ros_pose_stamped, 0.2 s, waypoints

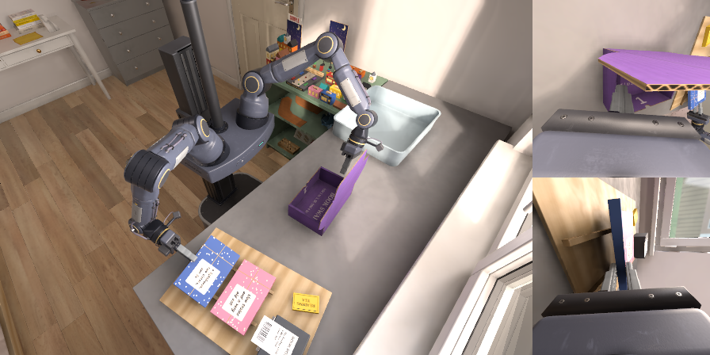R 325 -513 82, 93 11 -35, 35 4 94, 16. L 569 117 111, 0 -50 -86, 0 -86 50, 0. Base. Camera 773 -610 953, -41 47 -78, 79 61 -5
right_pose: {position: {x: 0.3247, y: -0.5126, z: 0.0821}, orientation: {x: 0.548, y: 0.612, z: 0.425, w: 0.379}}
right_gripper: {position: 0.0157}
left_pose: {position: {x: 0.5691, y: 0.1170, z: 0.1113}, orientation: {x: 0.965, y: -0.002, z: -0.001, w: 0.261}}
left_gripper: {position: 0.0000}
base: {forward: 0.0000, left: 0.0000, turn_left: 0.000}

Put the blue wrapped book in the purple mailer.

right_pose: {position: {x: 0.3245, y: -0.5124, z: 0.1143}, orientation: {x: 0.546, y: 0.612, z: 0.427, w: 0.382}}
right_gripper: {position: 0.0000}
left_pose: {position: {x: 0.5691, y: 0.1174, z: 0.1113}, orientation: {x: 0.965, y: -0.002, z: -0.001, w: 0.261}}
base: {forward: -0.0001, left: 0.0000, turn_left: 0.000}
